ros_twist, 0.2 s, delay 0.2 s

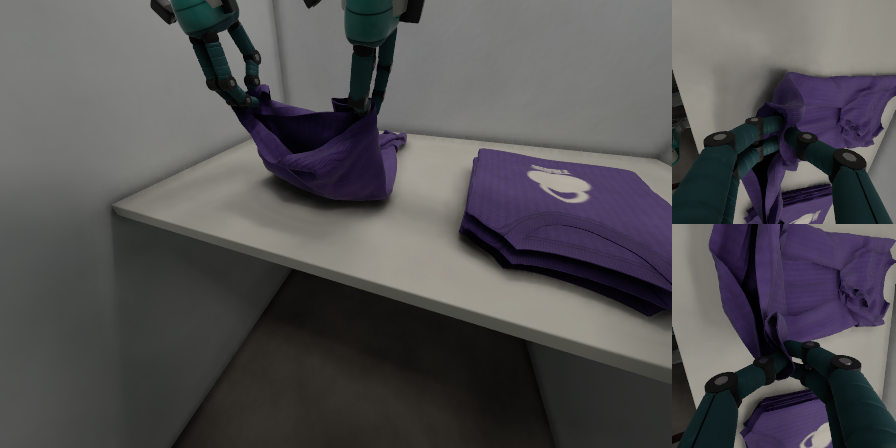R 544 34 180, 41 4 -91, 90 -20 39, 0, tips 0 -5 142, 12 6 144, -12 4 144. L 584 227 185, 31 -13 -94, 93 -19 33, 0, tips 0 8 143, 12 -9 145, -12 -9 145. Base. Head 10 38. Camera 193 15 247, 78 14 -62, 17 -99 0

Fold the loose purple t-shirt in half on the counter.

right_twist: {linear: {x: 0.000, y: 0.000, z: 0.000}, angular: {x: 0.00, y: 0.00, z: 0.00}}
right_gripper: {position: 0.001}
right_thumb: {thumb_x: 0.000, thumb_y: 0.000, thumb_z: 0.000}
right_index: {index_x: 0.000, index_y: 0.000, index_z: 0.000}
right_middle: {middle_x: 0.000, middle_y: 0.000, middle_z: 0.000}
left_twist: {linear: {x: 0.002, y: -0.002, z: 0.000}, angular: {x: 0.00, y: 0.00, z: 0.00}}
left_gripper: {position: 0.000}
left_thumb: {thumb_x: 0.000, thumb_y: 0.000, thumb_z: 0.000}
left_index: {index_x: 0.000, index_y: 0.000, index_z: 0.000}
left_middle: {middle_x: 0.000, middle_y: 0.000, middle_z: 0.000}
cmd_vel: {linear: {x: 0.000, y: 0.000}, angular: {z: 0.00}}
head: {pan: 0.00, tilt: 0.00}
